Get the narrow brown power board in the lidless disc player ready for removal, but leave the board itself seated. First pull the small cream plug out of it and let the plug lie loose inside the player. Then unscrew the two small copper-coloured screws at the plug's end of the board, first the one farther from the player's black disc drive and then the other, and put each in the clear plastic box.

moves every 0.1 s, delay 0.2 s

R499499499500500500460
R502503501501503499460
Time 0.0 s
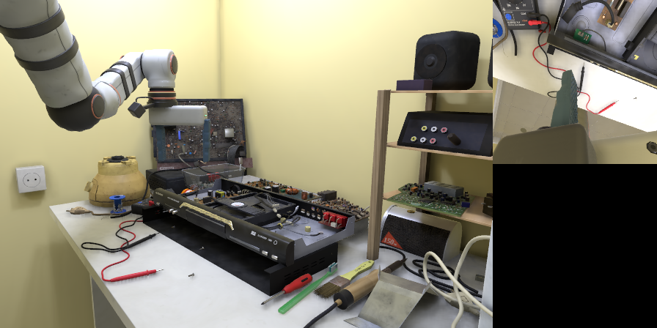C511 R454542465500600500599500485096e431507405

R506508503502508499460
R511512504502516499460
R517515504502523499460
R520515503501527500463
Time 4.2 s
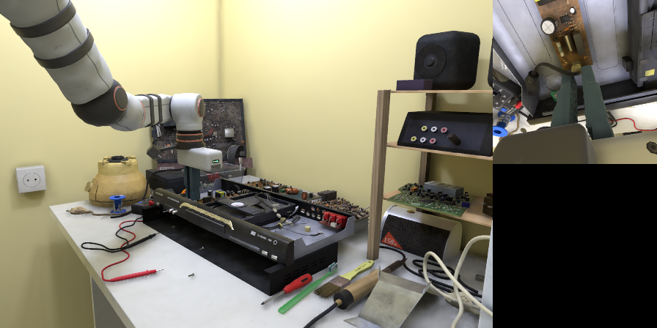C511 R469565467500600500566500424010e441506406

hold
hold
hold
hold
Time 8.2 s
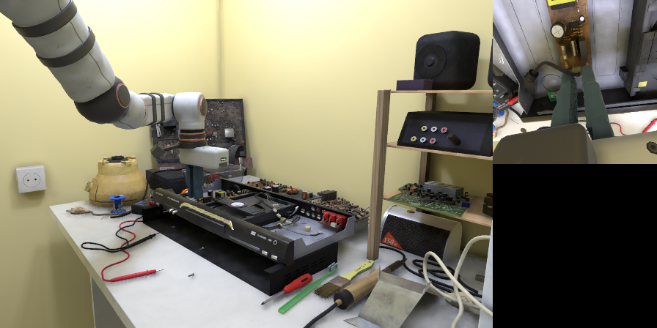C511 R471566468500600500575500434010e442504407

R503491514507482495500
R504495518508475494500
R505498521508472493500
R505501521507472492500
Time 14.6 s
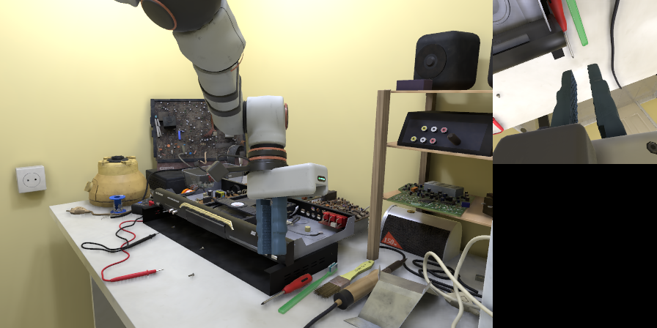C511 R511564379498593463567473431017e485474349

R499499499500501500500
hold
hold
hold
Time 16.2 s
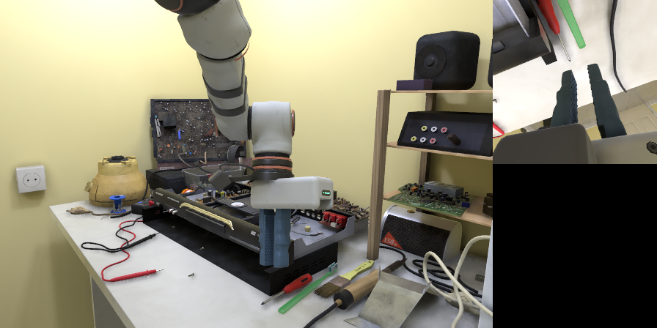C511 R511569378495596474567484427013e487468348

R499522500508499501500
R498518500504500500500
R498512500
R499505500
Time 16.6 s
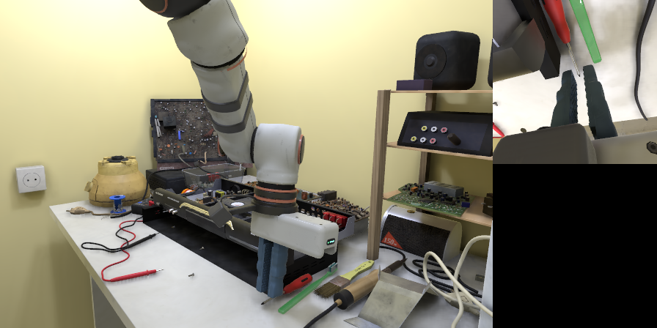C511 R510579377491599492568500427012e482477344

R500501499499500500488
hold
hold
hold
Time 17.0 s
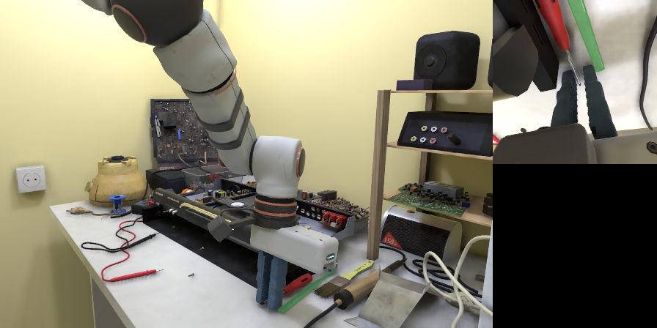C511 R510581377491599492568500427005e480480344

hold
hold
R493498495
R486497487
R477498479
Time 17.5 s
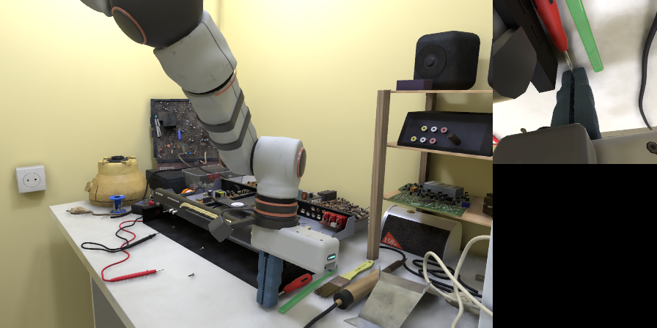C511 R510581376491599492568500427002e481479343

R470499474
R468499474
R469499478
R473500492
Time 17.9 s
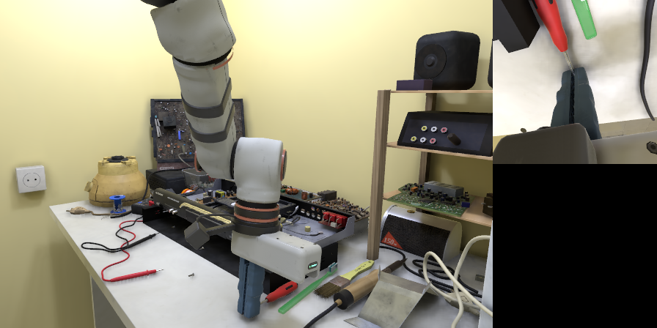C511 R499581366491599492568500427002e484468339

R478501505
R484500510
R490500508501500500517
R495500505
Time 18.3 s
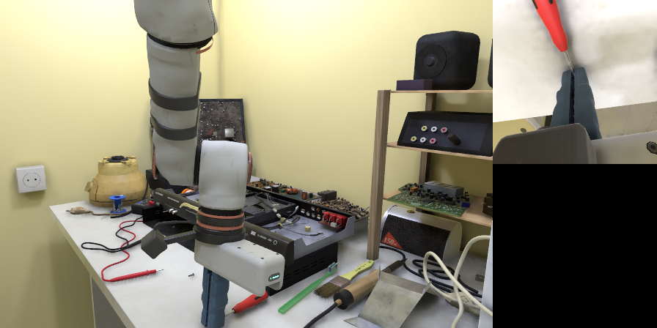C511 R489581364491599491568500427002e481468334

hold
hold
R500499502
R502499509
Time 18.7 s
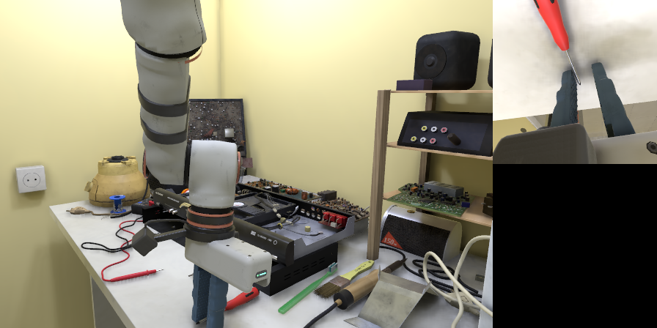C511 R487581365491599492568501427023e480469334

R506498518501500499500
R516498524503500496500
R524499526504500494500
R524500524504500495500
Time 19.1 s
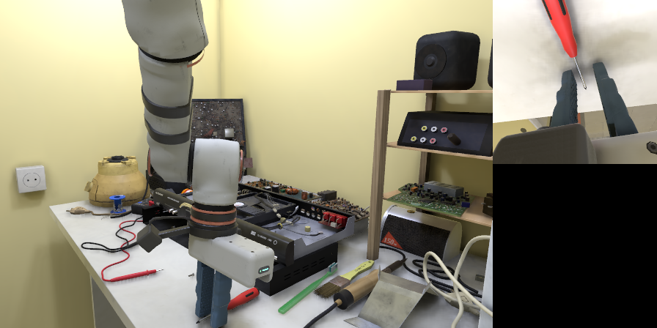C511 R489581371492600494568501427023e481471336

R520501520504500496500
R514502513503500497500
R508502508
R503500505
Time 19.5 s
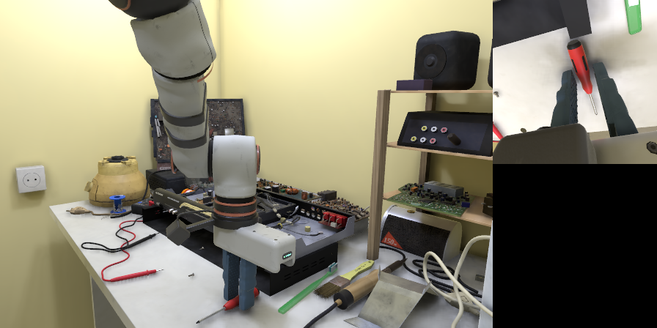C511 R499581380499600500568501427023e479477338

hold
hold
R499500500
hold
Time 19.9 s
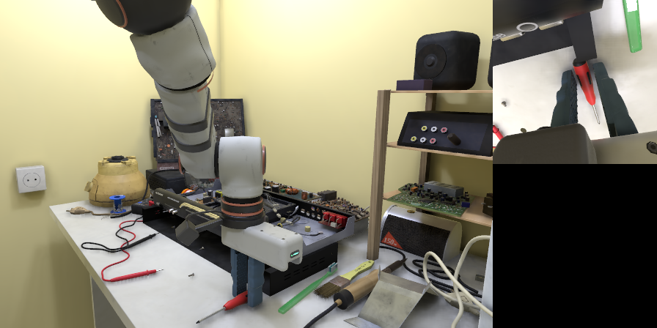C511 R501581382500600500568501427023e479478338

R501500499
R502499498500500499490
hold
R499500500500500500500
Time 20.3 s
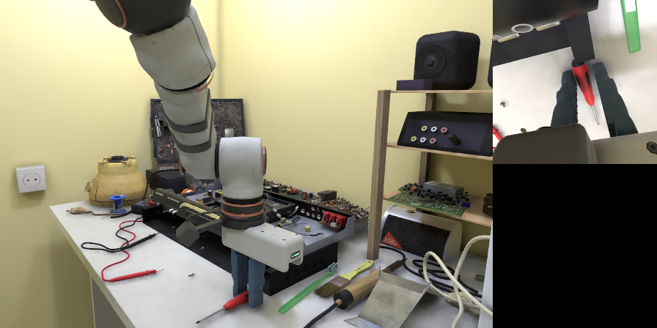C511 R501581381500600500568500427023e479478338

hold
R499500500
hold
R499500501500500500497
hold
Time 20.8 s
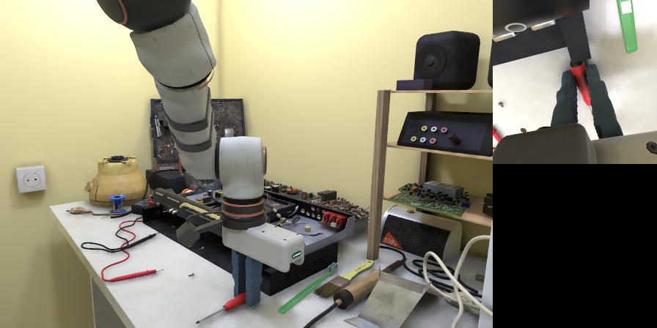C511 R501581381500600500568500427015e479477338

hold
R500490501498500499500
R499480503497500498500
R493475513494498494500
R488473526493497491500
R488470536496498489500
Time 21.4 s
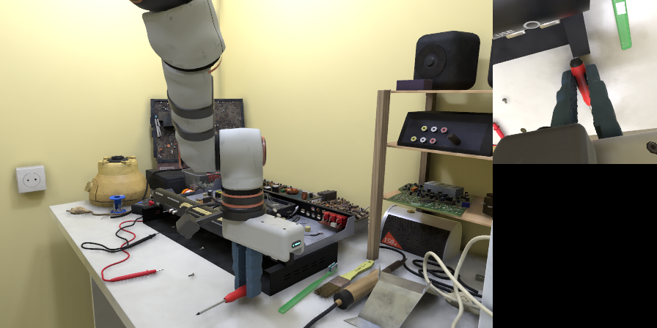C511 R501576382503600497568496427015e485468342

R490470541501499490500
R492473545506499491500
R493476548509499492500
R492480550512499494500
